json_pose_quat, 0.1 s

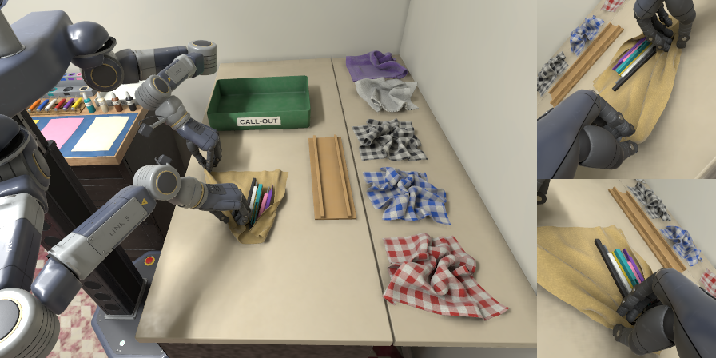R 447 -122 16, 6 4 -100, 86 51 7, 10, tips 15 34 125, 21 58 126, 4 60 125, -13 60 122, -27 61 110. L 365 44 34, 0 0 -100, -96 26 0, 0, tips 15 -41 125, 22 -52 126, 4 -50 126, -12 -47 122, -27 -48 109. Base. Camera 602 -637 641, -7 71 -70, 100 4 -7
{"right": {"position": [0.447, -0.122, 0.016], "rotation": [0.015, 0.494, 0.869, 0.031], "gripper": 0.010, "thumb": [0.015, 0.034, 0.125], "index": [0.021, 0.058, 0.126], "middle": [0.004, 0.060, 0.125], "ring": [-0.013, 0.060, 0.122], "little": [-0.027, 0.061, 0.110]}, "left": {"position": [0.365, 0.044, 0.034], "rotation": [0.001, 0.606, -0.795, 0.000], "gripper": 0.000, "thumb": [0.015, -0.041, 0.125], "index": [0.022, -0.052, 0.126], "middle": [0.004, -0.050, 0.126], "ring": [-0.012, -0.047, 0.122], "little": [-0.027, -0.048, 0.109]}, "base": [0.000, 0.000, 0.000]}

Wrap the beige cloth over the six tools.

{"right": {"position": [0.447, -0.121, 0.014], "rotation": [0.014, 0.495, 0.868, 0.031], "gripper": 0.002, "thumb": [0.015, 0.039, 0.125], "index": [0.021, 0.052, 0.126], "middle": [0.004, 0.055, 0.125], "ring": [-0.013, 0.054, 0.122], "little": [-0.027, 0.055, 0.110]}, "left": {"position": [0.366, 0.044, 0.034], "thumb": [0.020, -0.079, 0.103], "index": [0.018, -0.026, 0.113], "middle": [0.005, -0.037, 0.119]}}
